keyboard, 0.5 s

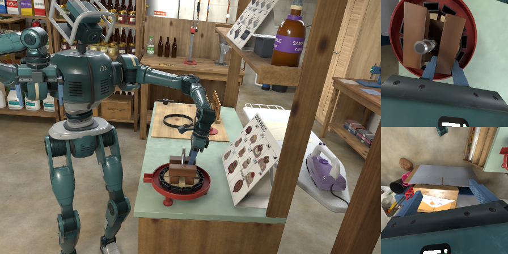R -466 389 978, 0 100 0, 94 0 33, 110. L 63 658 1134, -21 98 -1, -4 0 100, 35. Base. Camera 798, 4 41 91, 100 -9 0

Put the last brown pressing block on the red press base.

L> f1 z15
